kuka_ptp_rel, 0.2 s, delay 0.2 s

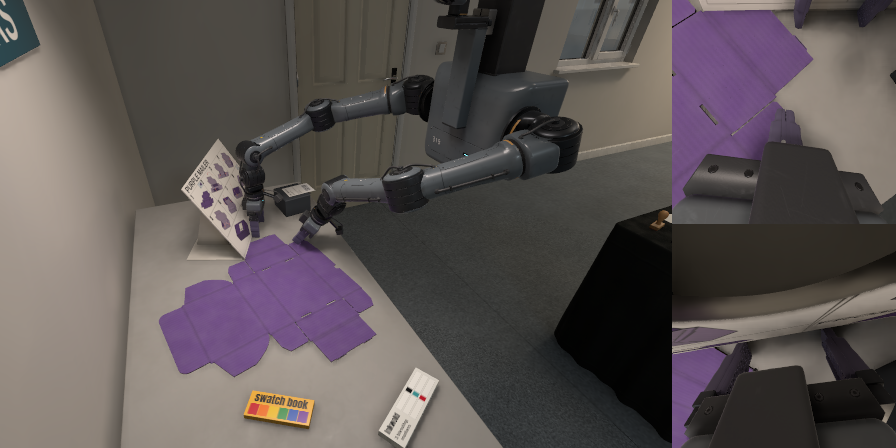R joints 73 39 -91 51 -72 -3 127, 584 -400 12, 1 0 -100, -43 -90 0, 94. L joints 73 -16 -112 65 -37 -31 121, 484 -251 20, 47 -38 -80, -64 -76 -2, 0. Torso joints 410. Base. Camera 825 726 760, -38 -75 -55, -90 44 2

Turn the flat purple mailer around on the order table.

R: PTP_REL {A1 0.04, A2 -0.12, A3 -0.08, A4 -0.28, A5 0.04, A6 0.15, A7 -0.34}
R: GRIP(93.5)
L: GRIP(5.0)
